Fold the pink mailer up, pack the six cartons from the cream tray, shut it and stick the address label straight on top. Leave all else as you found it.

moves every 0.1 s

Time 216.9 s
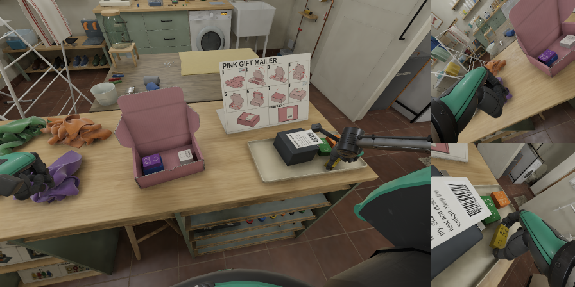C547 R614637357506600499577496563057t515510625i524582626m506582626r490541566l479539560e618538279 L401594306497599514518514403000t521456580i517453624m506456575r490460566l477461560e375535198 E481546

Rt503535493i498486498m499485496r500500497l501500497
Rt503541489i498481497m499481495l501500497
Ri498480497m499480495r500500497l501501497
Rt503541488i499477496m500477494r500500497l501501498
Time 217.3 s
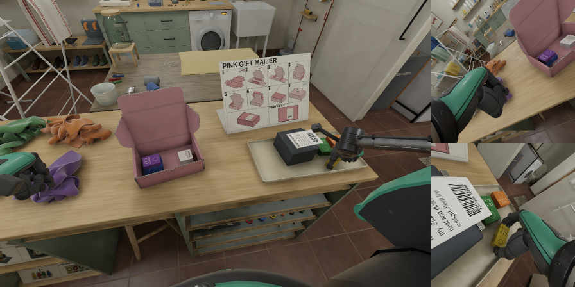C547 R614637357506600499577496563053t515514624i523582626m506582625r490541562l479540556e618538279 L401594306497599514518514403000t521456580i517453624m506456575r490460566l477461560e375535198 E481546

Rt503540488l500500498
Rt503537490i499479497m500479495r500500497l500500498
Rt502532492i498483497m499483496l500500498
Rt502526494i498486498m499486497r500501497l500501498
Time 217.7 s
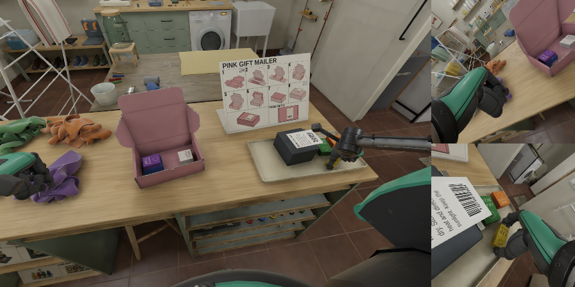C547 R614637357506600499577496563053t515513625i524581625m506581625r490540559l479540553e618538279 L401594306497599514518514403000t521456580i517453624m506456575r490460566l477461560e375535198 E481546

R500497500t501520497i499490499m499489498l500501498
R500483500t501518497i499491499m500490498
R499466500500498500500r499501498l500501499
R495454500500491500500t501522497i499490499m500489498l500501499
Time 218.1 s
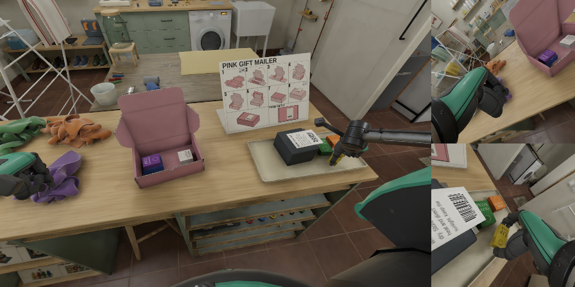C547 R614629357506600499576496565054t515512624i523581625m506581625r490542556l478541551e619534276 L401594306497599513518514403000t521456580i517453624m506456575r490460566l477461560e375535198 E481546

R488451499500485500500t502529494i499486498m500485497r500501499
R476456499500481500500t503536491i499482497m499482495r500501500
R465464498499480500500t503538490i499481497m499481495r500501500
R455474498499481500500
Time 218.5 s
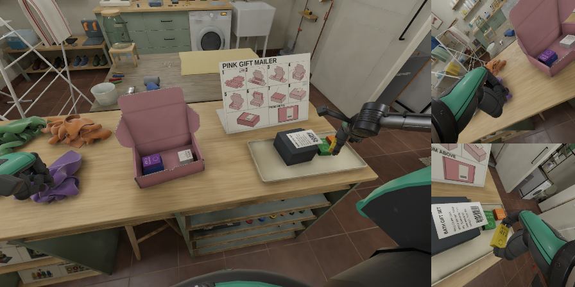C547 R604612356507600500557496582053t515513624i524581625m506581625r490543556l478542551e621525269 L401594306497599514518514403000t521456580i517453624m506456575r490460566l477461560e375535198 E481546

R449481498500483500500t503536491i499482497
R446488498500485501500t503533492i499484498m500483496
R444492498500487501500t502529494i499486498m500485497
R444495498500488500500t502526495i499487498m500487497
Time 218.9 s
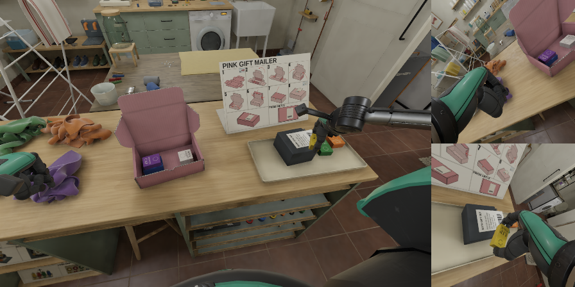C547 R582608355506600502540496592053t515513624i524581625m507581625r490543556l478542551e621527271 L401594306497599514518514403000t521456580i517453624m506456575r490460566l477461560e375535198 E481546

R444497498500489500500t502524496i499489499m499488498
R444499498500489500500t501522497
R443499498500490501500t501521497i499490499m499489498
R444500498500490501500t502522497i499489499
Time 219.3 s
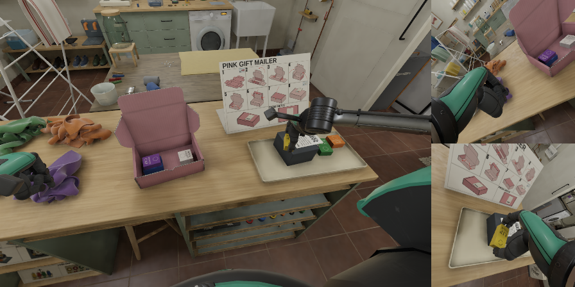C547 R560607355506600503526496597054t515512624i524581625m506581625r490543556l478542551e618535280 L401594306497599514518514403000t521456580i517453624m506456575r490460566l477461560e375535198 E481546

R444500497500490501500t502527495i499488498m500487497
R444500497500490500500t503533493i499484498m500484496e480526530
R444500498500490500500t503535492i499483498m500483496e476525531
R444500498500490500500t503536491e472524531
